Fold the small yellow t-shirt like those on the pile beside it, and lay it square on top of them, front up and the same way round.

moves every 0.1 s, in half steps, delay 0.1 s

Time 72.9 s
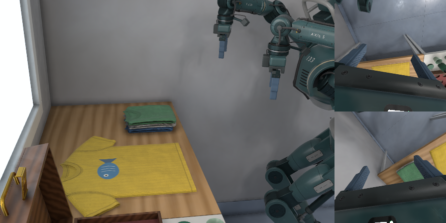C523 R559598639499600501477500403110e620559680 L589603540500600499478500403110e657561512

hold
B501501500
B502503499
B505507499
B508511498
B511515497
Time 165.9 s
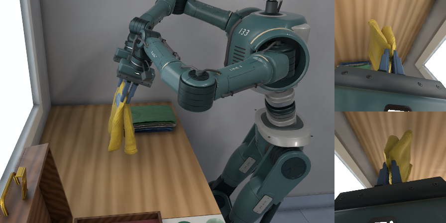C523 R460611566469593482593534515007e509545642 L466611528464593506407465485007e518574459

R490490535499500511500 L490488535500500512500
R488490534500500513500 L492488535500500512500
R490492535499502511500 L491490534498500512500
R491492534499502511500 L492492532499500511500
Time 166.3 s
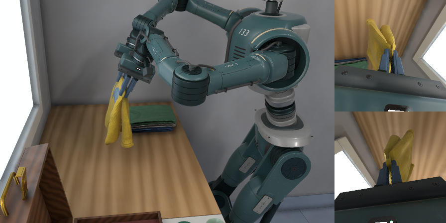C523 R457608573461590481589542515007e513543648 L464609536456590506411457485007e514572464

R492494532498500508500 L493494530498500508500
R492496527499500506500 L494496528499500506500
R491496529499500506500 L494496528499500506500
R491496529501500507500 L492496527499500506500
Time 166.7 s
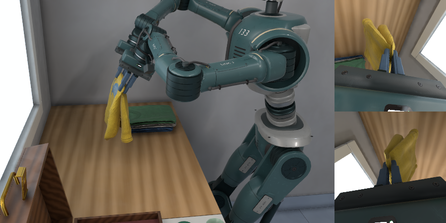C523 R456607579455587480587548514007e515543655 L462608542451587504413452486007e511572470

R493496530499500506500 L493496530499500506500
R494496528499500506500 L493496530501500507500
R492496527499500506500 L495496527
R495496518 L496496516500500504500
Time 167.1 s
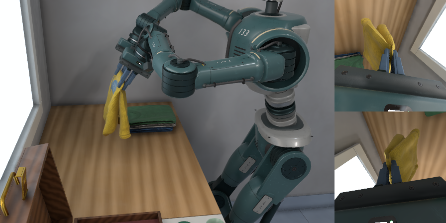C523 R454606585451585479585552513007e518544660 L461607548447585504416448486007e508572476

hold
hold
hold
hold
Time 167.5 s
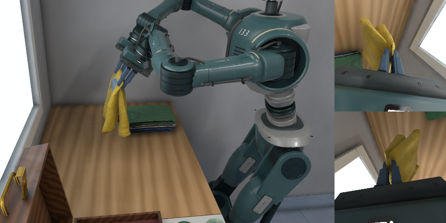C523 R454606588450584479584553513007e519544662 L460607550446584503417446486007e507571477

hold
hold
hold
hold
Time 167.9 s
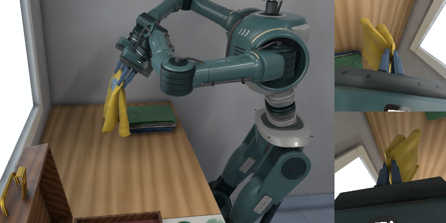C523 R454606588450584479584553513007e519544662 L460607550446584503417446486007e508571477

hold
hold
hold
hold
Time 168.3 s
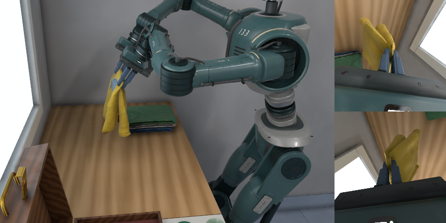C523 R454606588450584479584553513007e519544662 L460607550446584504417446486007e508571477

hold
hold
hold
hold
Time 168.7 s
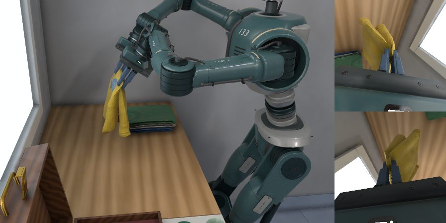C523 R454606588450584479584553513007e519544662 L460607550446584503417446486007e508571477

hold
hold
hold
hold
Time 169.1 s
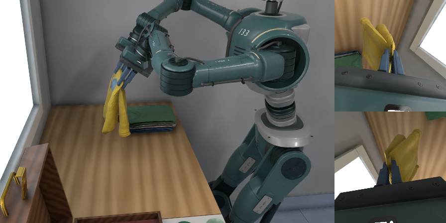C523 R454606588450584479584553513007e519544662 L460607550446584503417446486007e508571477

hold
hold
hold
hold
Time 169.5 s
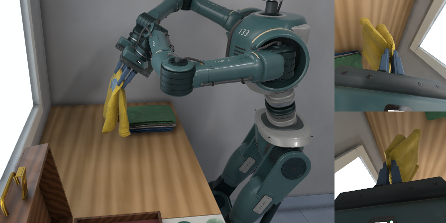C523 R454606588450584479584553513007e519544662 L460607550446584503417446486007e508571477

hold
hold
hold
hold
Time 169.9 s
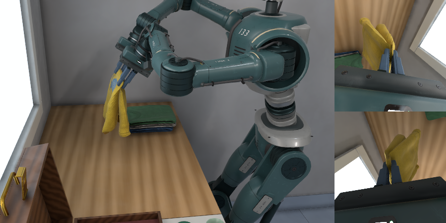C523 R454606588450584479584553513007e519544662 L460607550446584503417446486007e508571477

hold
hold
hold
hold
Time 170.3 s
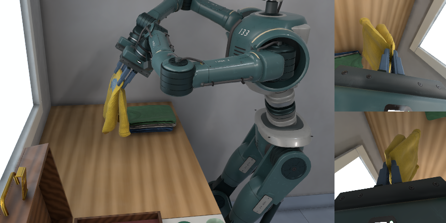C523 R454606588450584479584553513007e519544662 L460607550446584503417446486007e508571477

hold
hold
R498500499
R496500495 L497500496 B499500499
